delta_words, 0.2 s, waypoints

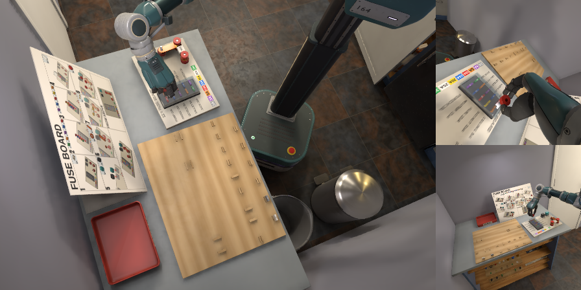R -88 940 492, -1 100 -1, 64 0 -76, 20, tips 16 29 124, 24 65 125, 7 64 125, -10 43 56, -22 42 51. Base. Camera 1045, 8 95 31, 100 -8 0

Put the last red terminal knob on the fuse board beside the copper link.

R left 8 down 2 away 57 ccw 6 close 14t501514496i499494498m500494498r500499500l500500500 B500500501
